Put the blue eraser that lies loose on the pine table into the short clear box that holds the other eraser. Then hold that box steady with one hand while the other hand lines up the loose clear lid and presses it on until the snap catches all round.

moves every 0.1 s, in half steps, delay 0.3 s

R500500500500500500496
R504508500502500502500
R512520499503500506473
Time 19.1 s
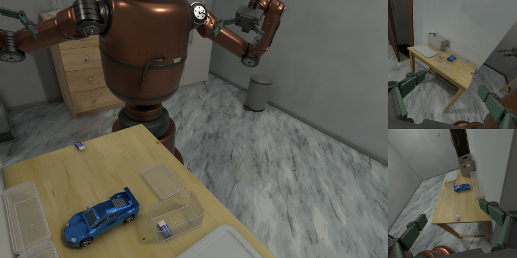C534 R381556409572553455440516422138e317587493 L539555470453543423413491548138e588595572

R526542499507502513500
R544568499510502521460
R559592498513504530461
R567606497516504536460
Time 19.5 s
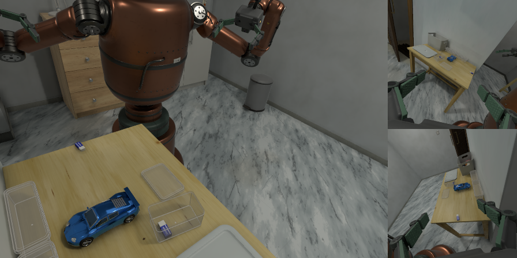C534 R382558408571555456440515422128e317587493 L539555470453543423413491548138e588595572

R571612498516504538460
R571614498516504538460
R569618495516504536462
R567618495516504534500
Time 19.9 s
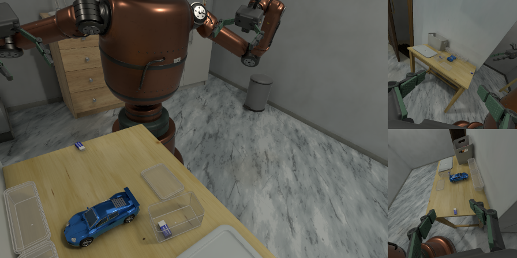C534 R392573408560569459436511424093e316583493 L539555470453543423413491548138e588595572

R563618493515504530500
R557612492511502525500
R547596493510502521500
R533572493506502515500
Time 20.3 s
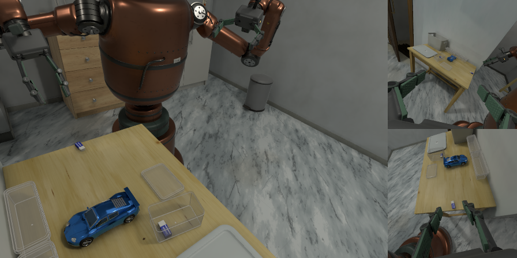C534 R403592407544583465433505426056e313573483 L539555470453543423413491548138e588595572

R521544496505502511500
R510522499502500504500
hold
R500502500
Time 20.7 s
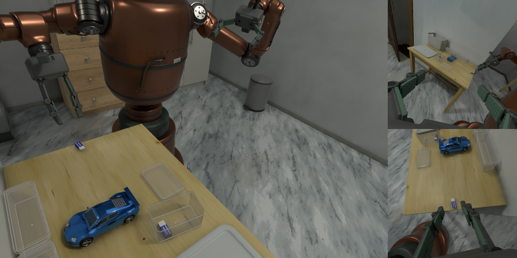C534 R411608405533589469431500427050e314566469 L539555470453543423413491548138e588595572

hold
hold
R502508496500500500497
R505520494500500500486
R511540489500498500500e505498487
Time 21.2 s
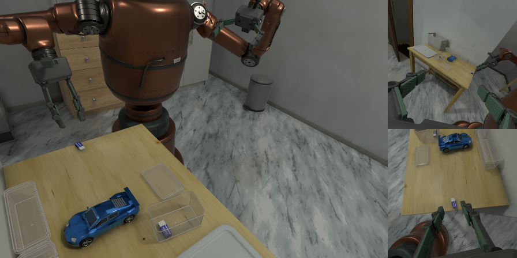C534 R411610405532590470431500427050e315565466 L539555470453543423413491548138e588595572

R514556483e506496483
R516568480500498500500e511502475
R516572480500498500496e509510477
R516564484e508514479
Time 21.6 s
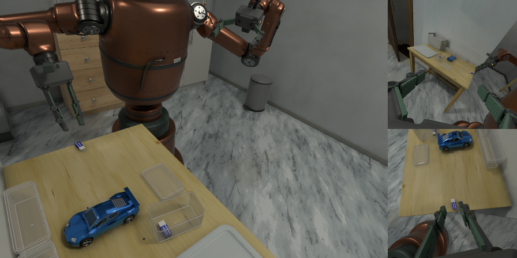C534 R413614404532590470432500427036e315565465 L539555470453543423413491548138e588595572

R511552489e508512485
R507534493e505508490
R504522498e503502494
Re500500498
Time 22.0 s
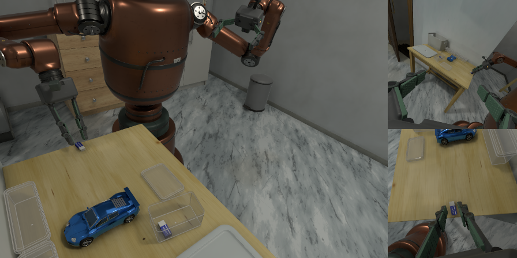C534 R415625401532590471433500426032e316566461 L539555470453543423413491548138e588595572

hold
R500500500
R500500500500500500481
hold
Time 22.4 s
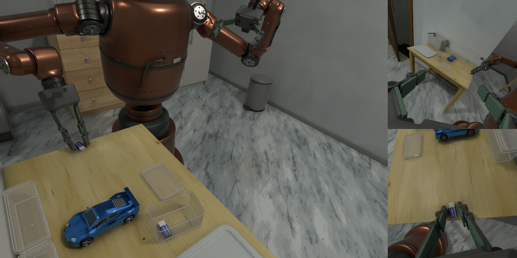C534 R416629400532590470433500426032e317566459 L539555470453543423413491548138e588595572

R500500500
hold
hold
hold
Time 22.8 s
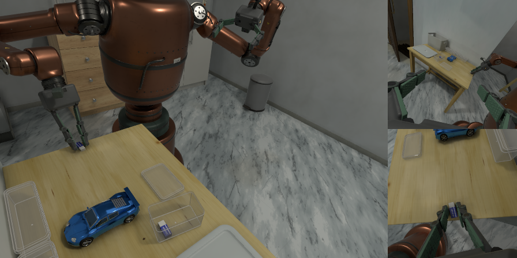C534 R416629400532590471433500426021e317566459 L539555470453543423413491548138e588595572

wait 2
R500490500
R502480498
R513464491496500496500
R530454479491500489500
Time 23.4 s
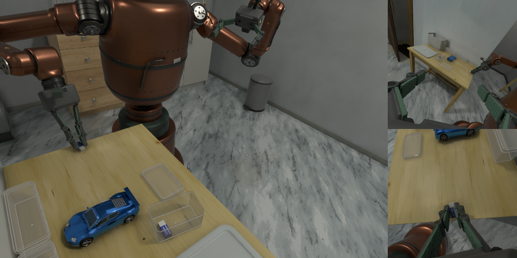C534 R416629400532590470433500426016e317566459 L539555470453543423413491548138e588595572

R554448462484500480500
R578450446477500471500
R596454434473500467500
R609456425472502465500e532544449
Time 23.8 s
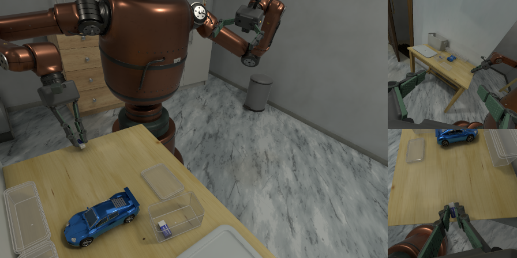C534 R418624399534589469432500426016e317566459 L539555470453543423413491548138e588595572

R615458422474504465500
R617462420475506467500
R617468418479510470500
R619472418483512474500
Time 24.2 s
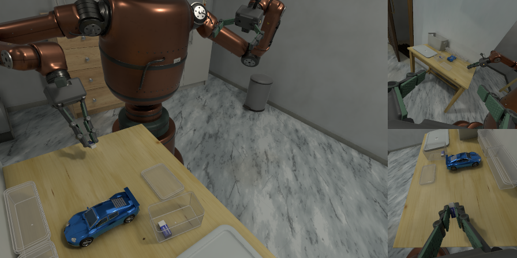C534 R432616389548577458432502426016e321572453 L539555470453543423413491548138e588595572

R619478418490516481500
R619482418495518487500
R620490416503520494500
R618494416508520501500
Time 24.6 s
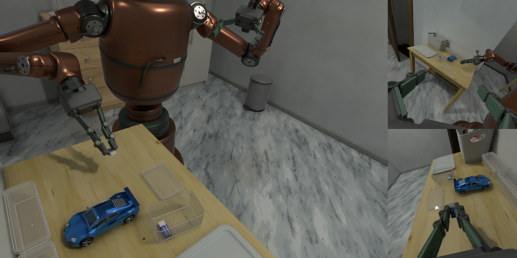C534 R451611376557562447429504429016e331581439 L539555470453543423413491548138e588595572

R618498416515520510500
R616500416522520516500
R613502418528520523500
R609502421529518527500
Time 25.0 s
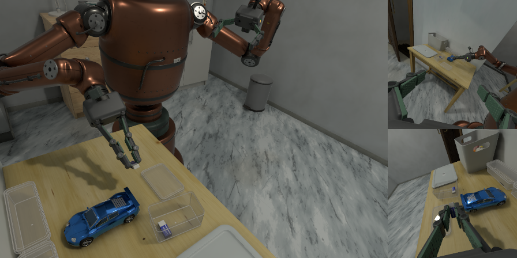C534 R470609362554559441423508437016e352591422 L539555470453543423413491548138e588595572

R602502426531516531500
R591500435529512531500
R572498451523508527500
R550498467518504520500
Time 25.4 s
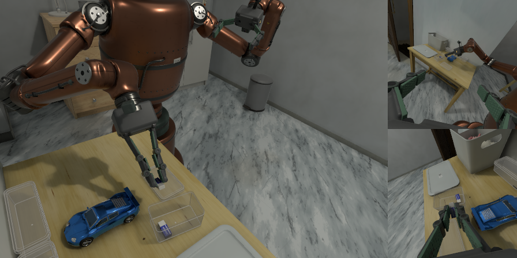C534 R487609349543570443416508446016e382590405 L539555470453543423413491548138e588595572

R526498481
hold
hold
hold
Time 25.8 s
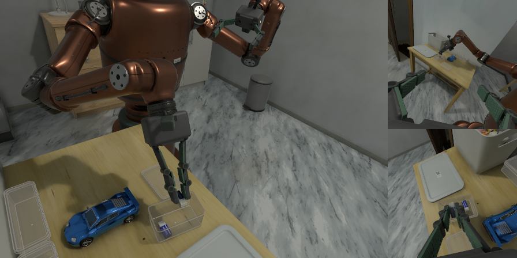C534 R502609338525585454412501453016e408582397 L539555470453543423413491548138e588595572

hold
R500508500500502500500
R500518498500504500500
R500536498
R500550498
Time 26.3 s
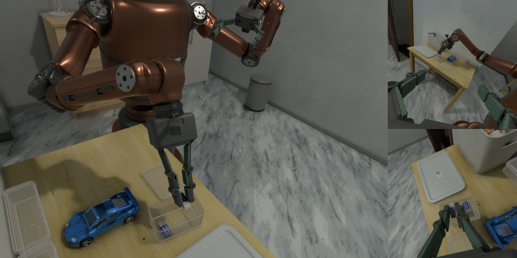C534 R503609337523587456412500453016e411581397 L539555470453543423413491548138e588595572

R498562498498502500500
R498568498e494538515
R498562500
R500552502
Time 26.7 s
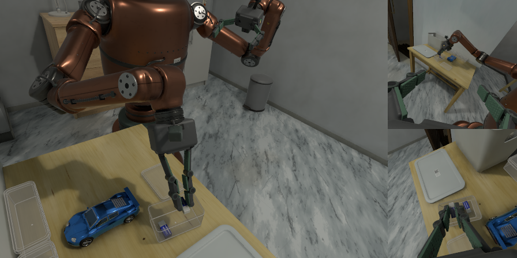C534 R504614337523587456411500454016e411583398 L539555470453543423413491548138e588595572

R500536500
R500524500500500500506
hold
hold
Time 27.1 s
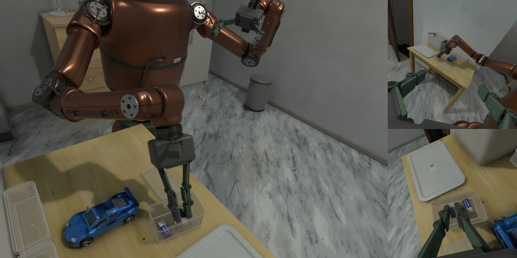C534 R503625336522586455411500455016e411588400 L539555470453543423413491548138e588595572

hold
hold
hold
R500490502
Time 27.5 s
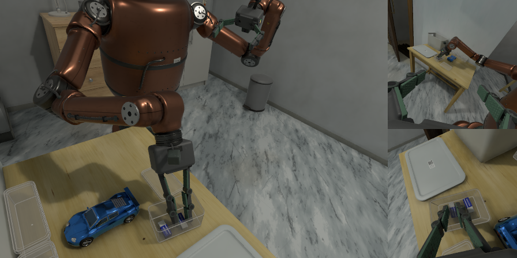C534 R503628336522586455411500455022e410589400 L539555470453543423413491548138e588595572

R500478502
R500454500
R498438502
R493426509502498500500
R488424523
R477432546502494500500
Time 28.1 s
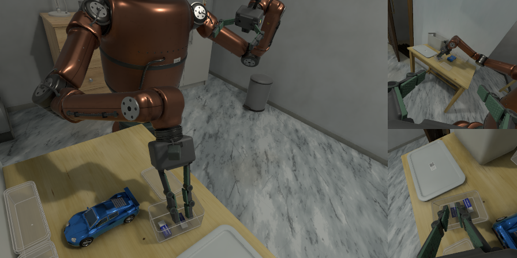C534 R504624336522586455411500455022e411588400 L539555470453543423413491548138e588595572

R467446567500492500506
R454464590500488500500e437508505
R447478603502486498524e426516512
R442492612502484498500e420522518
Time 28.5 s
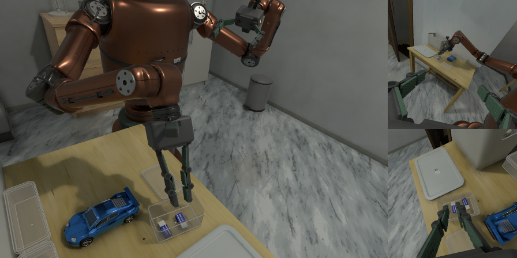C534 R501612341523587456411500453022e409583398 L539555470453543423413491548138e588595572

R440502614502484500533
R442512608500484500500
R447516599498484500540
R459518580498486500540
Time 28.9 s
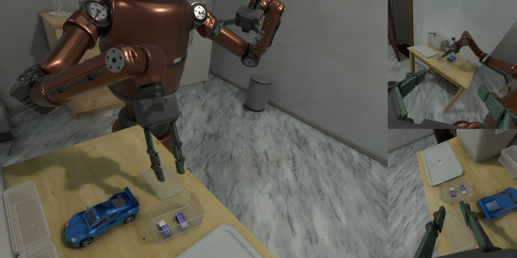C534 R493608357528586457415501447047e397585399 L539555470453543423413491548138e588595572

R470514557498490500540
R484510533500494500500
R492506515
hold
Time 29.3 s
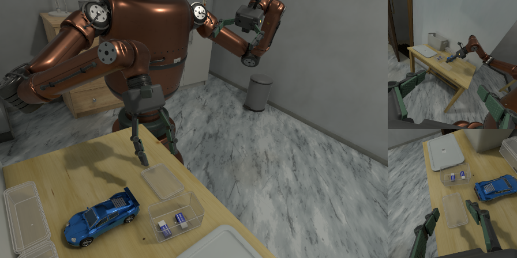C534 R485610373532585458420500440083e384587403 L539555470453543423413491548138e588595572

hold
hold
R502508496
R505518492500500500494
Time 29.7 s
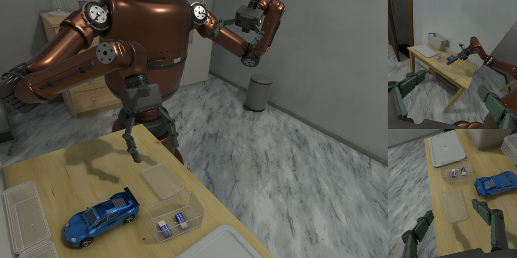C534 R483611376533585459421500438110e381588404 L539555470453543423413491548138e588595572

R512538485
R514552479500500502490
R517564476
R517566476500500500496
R514560481
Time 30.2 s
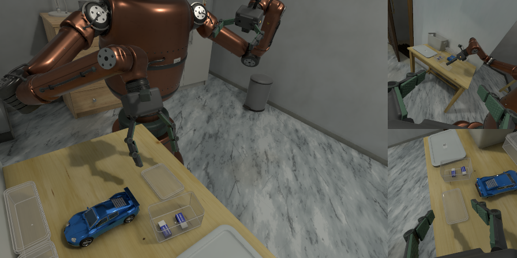C534 R484615374532585459421500438102e381589405 L539555470453543423413491548138e588595572

R512550485
R507534491
R505522494e503516508
hold
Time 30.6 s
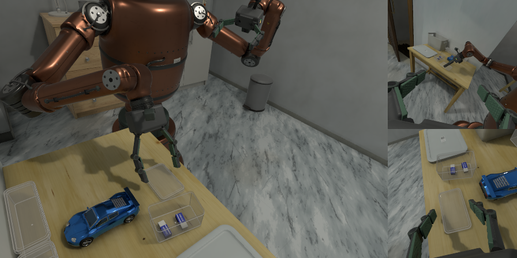C534 R487624371532586459421500438095e383593406 L539555470453543423413491548138e588595572

hold
hold
R500500500500500500480
hold
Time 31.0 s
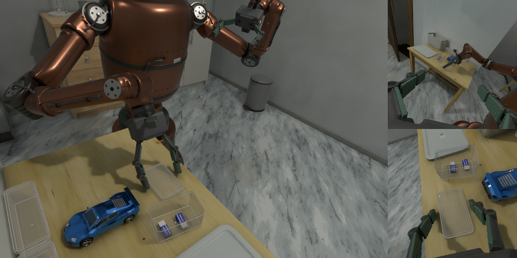C534 R488629369532586459421500438095e383596407 L539555470453543423413491548138e588595572

hold
hold
hold
hold
